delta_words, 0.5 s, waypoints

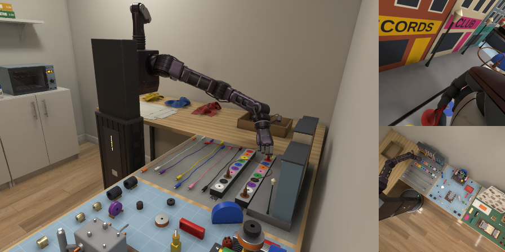R 346 443 859, 17 98 -2, -13 1 -99, 0, tips 13 29 89, 16 45 91, 5 37 55, -9 35 49, -19 35 44. Base. Camera 490, 1 35 94, 100 -3 0

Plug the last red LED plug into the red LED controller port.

R left 23 up 43 away 4 ccw 3 tipleft 2 open 9t502495501i499509500m500499507r500499505l501499504 B500500500
